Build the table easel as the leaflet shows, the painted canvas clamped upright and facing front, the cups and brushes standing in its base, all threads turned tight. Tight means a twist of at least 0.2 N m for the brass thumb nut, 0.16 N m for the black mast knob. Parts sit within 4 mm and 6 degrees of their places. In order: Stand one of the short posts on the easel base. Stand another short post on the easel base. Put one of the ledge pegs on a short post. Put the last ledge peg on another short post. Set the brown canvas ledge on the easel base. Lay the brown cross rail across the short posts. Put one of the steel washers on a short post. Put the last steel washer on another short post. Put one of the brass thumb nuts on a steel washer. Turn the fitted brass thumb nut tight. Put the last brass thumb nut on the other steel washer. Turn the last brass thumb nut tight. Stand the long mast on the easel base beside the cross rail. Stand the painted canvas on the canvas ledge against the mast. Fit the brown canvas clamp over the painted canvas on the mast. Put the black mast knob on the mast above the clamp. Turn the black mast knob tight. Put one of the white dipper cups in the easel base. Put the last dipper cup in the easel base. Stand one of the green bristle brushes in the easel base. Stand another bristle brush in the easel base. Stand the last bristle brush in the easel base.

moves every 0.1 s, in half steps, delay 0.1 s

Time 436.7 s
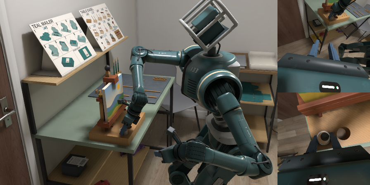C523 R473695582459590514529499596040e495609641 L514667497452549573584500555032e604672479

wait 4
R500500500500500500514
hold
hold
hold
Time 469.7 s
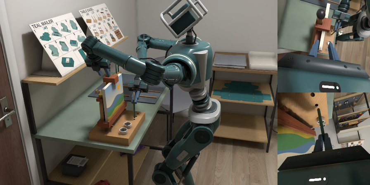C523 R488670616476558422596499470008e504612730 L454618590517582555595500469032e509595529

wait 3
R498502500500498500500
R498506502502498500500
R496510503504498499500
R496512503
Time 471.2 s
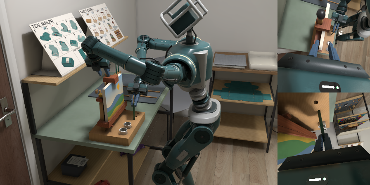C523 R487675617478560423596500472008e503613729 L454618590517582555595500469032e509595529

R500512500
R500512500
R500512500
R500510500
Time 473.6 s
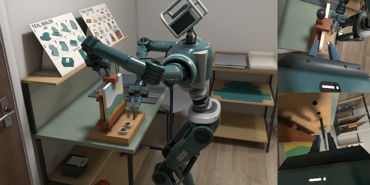C523 R488679621477560423596500472024e504618733 L454618590518582555595500469032e509595529

R504490512
hold
R500500500
hold
R501504524502504498500
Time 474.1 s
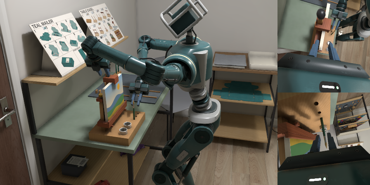C523 R489677624477560423596500472024e506615736 L454618590518582555595500470032e509595529

R499512569503512496500
R493516602503518494500
R486520611503520494500
R472518607503524496500
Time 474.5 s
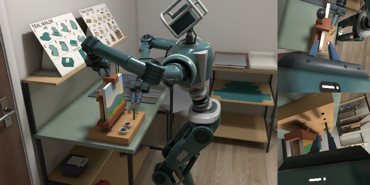C523 R489679636473562426593498465024e511615746 L454618590518582555595500469032e509595529

R455514603501528496500
R449510602501532496500
R447504602504534497500
R451502603504536499500e552492546
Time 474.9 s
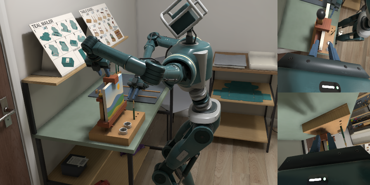C523 R481682658461564433584495447024e523615760 L454618590518582555595500470032e509595529

R454500607502536500500e556496543
R458498610502536500500
R460498612502536500500
R462498612504538499500
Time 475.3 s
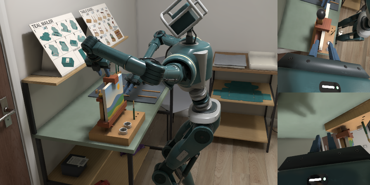C523 R471682681446565447568496427024e535614769 L454619590518582555595500470032e509595529

R464498612502538500500
R468498611502536502500
R470498613502536502500
R471498615502536502500
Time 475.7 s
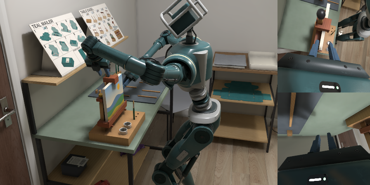C523 R464682704434566464546497411024e547616775 L454618590518582555595500470032e509595529

R475498614502536502500e538500513
R477496614502536502500
R479494616502536502500
R481494615501536504500
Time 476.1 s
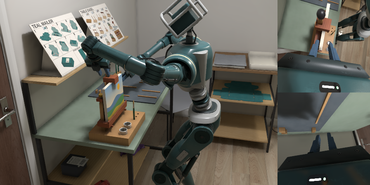C523 R458681729426565484521499402024e555616778 L454618590517582555595500470032e509595529

R483496615501536504500
R485494615503534504500
R487494615502534502500e512498502
R489494616501536504500e506498501
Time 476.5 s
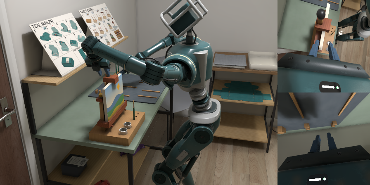C523 R454680753423564504495500400024e561618780 L454618590517582555595500470032e509595529

R491492616501536504500
R495492616503534504500
R495492616503534504500
R497492617503536504500
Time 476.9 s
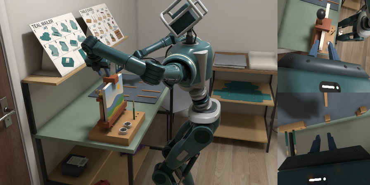C523 R452679778425562524470501405024e562618780 L454618590517582555595500470032e509595529

R501490615501536504500
R502490607501532506500
R502492593503528506500
R503494572503524504500e485498496
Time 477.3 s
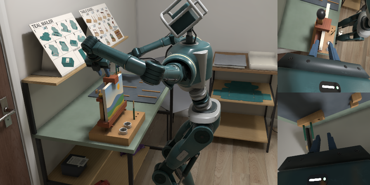C523 R452677802432559543447500415024e561619780 L454618590517582555595500470032e509595529

R504494548500516502500
R501496526500508502500
R500500514502504500500
hold
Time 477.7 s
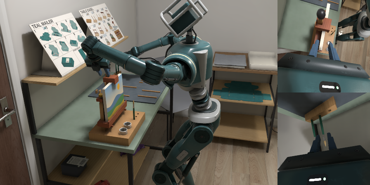C523 R453676814436558551437500422024e559619779 L454618590517582555595500470032e509595528

R500500502500502500500
hold
hold
hold
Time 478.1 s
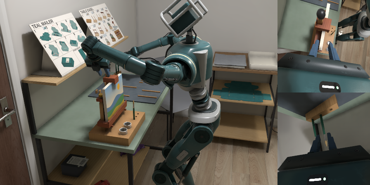C523 R453676815437557553436500423024e558619779 L454618590518582555595500469032e509595528

hold
R489512509500498498500
R476524517
R474526520
R480520515
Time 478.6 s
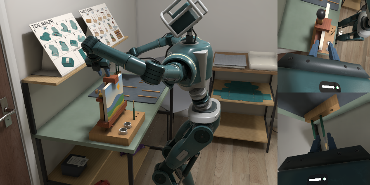C523 R450679817437558552437501423024e555620778 L454618590517582555595500470032e509595528

R484516514
R483514512
R489510509
hold
